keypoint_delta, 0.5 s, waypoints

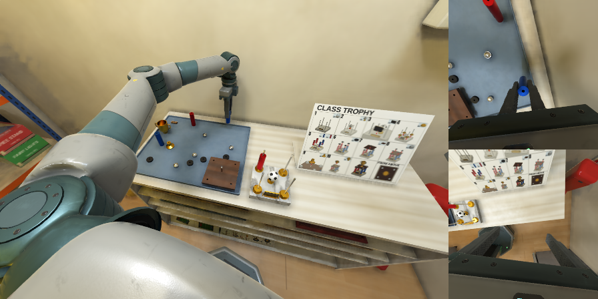R 548 247 165, 0 100 0, 88 0 -47, 128. L 20 493 690, 0 100 0, 36 0 93, 24. Head 28 49. Camera 602, 0 75 66, 100 0 0

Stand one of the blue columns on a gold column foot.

R500500500 L606420345491499476509499522
